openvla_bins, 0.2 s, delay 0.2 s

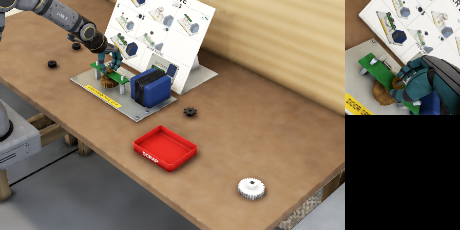R -206 -152 1887, -3 81 58, 70 -40 59, 26, tips 13 19 104, 20 59 105, 6 58 105. Base. Camera 1058, 2 -81 -58

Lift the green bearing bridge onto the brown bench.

128 128 128 128 128 128 25 128 127 128 128 126 128 128 130 127 128 128 128
